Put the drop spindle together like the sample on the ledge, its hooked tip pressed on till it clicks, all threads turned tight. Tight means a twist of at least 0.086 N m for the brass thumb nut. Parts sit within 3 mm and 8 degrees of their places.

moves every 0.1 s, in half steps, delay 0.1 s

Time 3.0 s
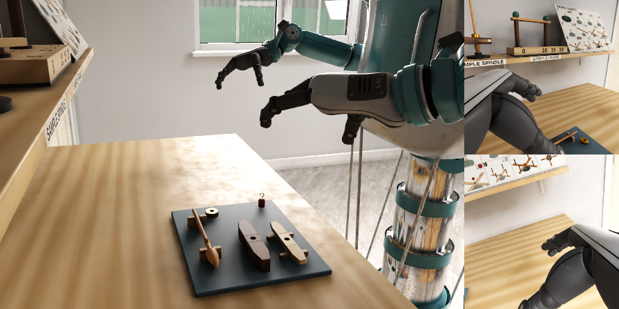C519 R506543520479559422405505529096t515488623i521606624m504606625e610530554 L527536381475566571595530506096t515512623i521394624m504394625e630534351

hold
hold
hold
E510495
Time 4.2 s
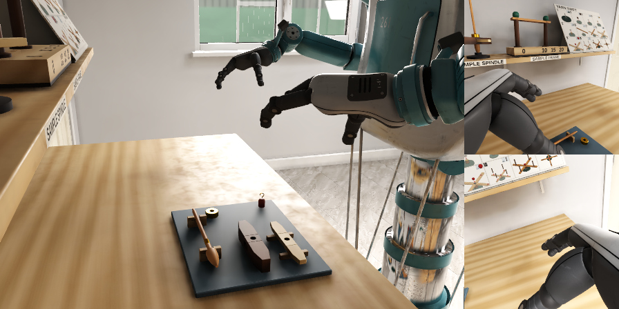C519 R506543520479559422405505529096t515488623i521606624m504606625e610530554 L527536381475566571595530506096t515512623i521394624m504394625e630534351

hold
hold
hold
hold
Li501500500
Li502500500m501500500
Lm502500500
hold
Li501500500
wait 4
Ri501500500
Ri502500500m501500500
Rm502500500
Rm502500500
Ri501500500
hold
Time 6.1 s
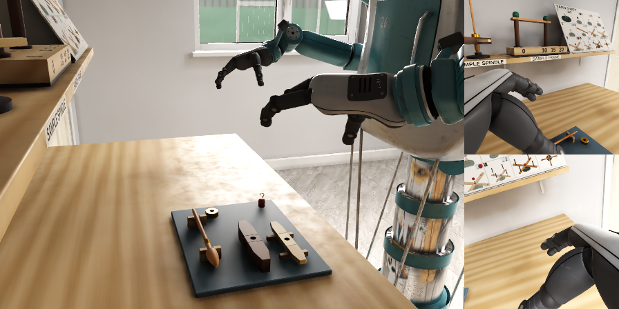C519 R506543520479559422405505529096t515488623i524605624m506606625e610530554 L527536381475566571595530506096t515512623i524395624m506394625e630534351

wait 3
L500504508498502498500
L498508522497506493500
L495514536496508487500
L497520548493510482500
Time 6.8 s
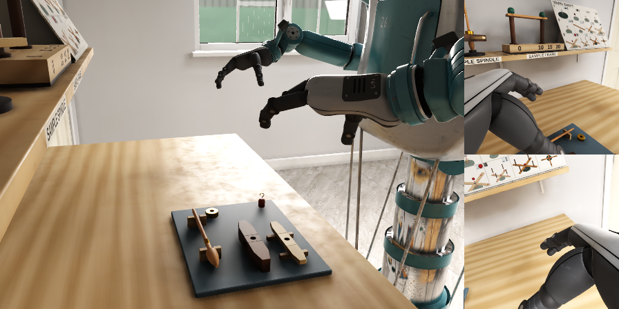C519 R506543520479559422405505529096t515488623i524605624m506606625e610530554 L527538385481568571597525502096t515512623i524395624m506394625e628534350

L499526557490512480500
L501530559484510477500e455496479
L504534556481508474500e452490475
L507538550476504475500e450486474
